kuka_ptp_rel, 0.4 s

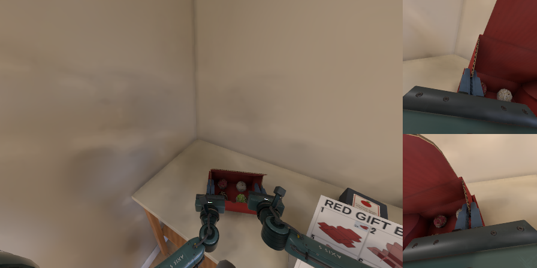R joints 31 42 -70 112 -30 -67 92, 517 -172 904, 95 -5 -31, -8 -100 -6, 7. L joints 7 3 -46 87 -84 -49 94, 518 30 891, 100 6 1, 6 -100 4, 2. Torso joints 445. Base. Camera 118 13 1396, 84 13 -52, 15 -99 0

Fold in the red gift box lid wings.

R: PTP_REL {A1 0.04, A2 -0.09, A3 0.02, A4 -0.16, A5 0.03, A6 0.07, A7 -0.02}
R: GRIP(30.3)
L: GRIP(0.3)
